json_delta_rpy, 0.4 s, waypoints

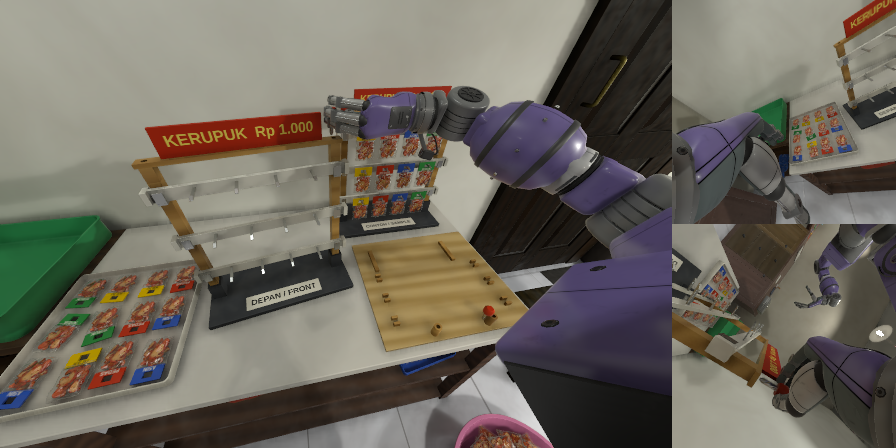R 558 -288 1159, 92 38 1, -38 92 4, 15, tips 15 32 124, 21 63 126, 4 62 125, -13 57 122. L 356 343 1140, 0 0 -100, -100 0 0, 96, tips 15 12 123, 21 -106 124, 4 -106 125, -13 -107 122. Base. Head -32 40. Camera 172 -45 1275, 65 -41 -64, -53 -85 0

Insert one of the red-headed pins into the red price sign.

{"right": {"position": {"x": -1.0, "y": 0.3, "z": -15.0}, "rotation": {"roll": 1.0, "pitch": 0.2, "yaw": 0.0}, "grip": 0.00, "thumb": {"thumb_x": 1.9, "thumb_y": 19.4, "thumb_z": -6.7}, "index": {"index_x": -0.8, "index_y": -11.8, "index_z": -4.0}, "middle": {"middle_x": 0.8, "middle_y": -5.5, "middle_z": -2.2}, "ring": {"ring_x": 0.0, "ring_y": 0.4, "ring_z": 0.0}}, "left": {"position": {"x": 0.0, "y": -0.1, "z": -0.1}}, "base": {"forward": 0.0, "left": 0.2, "turn_left": 0.0}}
